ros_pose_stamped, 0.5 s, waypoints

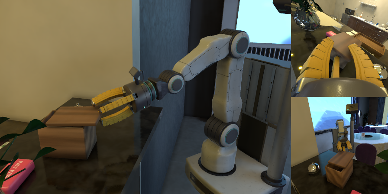R 547 -10 118, 98 -2 -21, 8 -87 48, 48. Camera 756 613 427, -46 -80 -38, -87 50 0
pose: {position: {x: 0.5472, y: -0.0105, z: 0.1177}, orientation: {x: 0.754, y: 0.190, z: 0.607, w: 0.168}}
gripper: {position: 0.0478}

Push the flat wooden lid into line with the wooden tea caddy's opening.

pose: {position: {x: 0.5496, y: 0.0108, z: 0.1290}, orientation: {x: 0.836, y: 0.233, z: 0.482, w: 0.124}}
gripper: {position: 0.0468}
